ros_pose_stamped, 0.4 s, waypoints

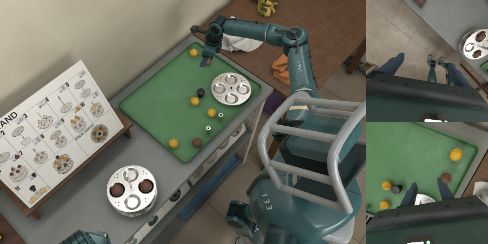R 448 -610 99, 24 3 -97, 10 -99 -1, 50. L 494 308 304, 0 0 -100, 0 -100 0, 110. Base. Camera 232 401 1292, 15 -49 -86, -96 -28 -1
right_pose: {position: {x: 0.4482, y: -0.6104, z: 0.0994}, orientation: {x: -0.991, y: -0.051, z: -0.122, w: 0.010}}
right_gripper: {position: 0.0501}
left_pose: {position: {x: 0.4945, y: 0.3077, z: 0.3035}, orientation: {x: 1.000, y: 0.000, z: 0.000, w: 0.000}}
left_gripper: {position: 0.1100}
base: {forward: 0.0000, left: 0.0000, turn_left: 0.000}

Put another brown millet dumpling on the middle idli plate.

right_pose: {position: {x: 0.4353, y: -0.6714, z: 0.0705}, orientation: {x: -0.991, y: -0.018, z: -0.129, w: -0.002}}
left_pose: {position: {x: 0.4946, y: 0.3078, z: 0.3031}, orientation: {x: 1.000, y: 0.000, z: 0.000, w: 0.000}}
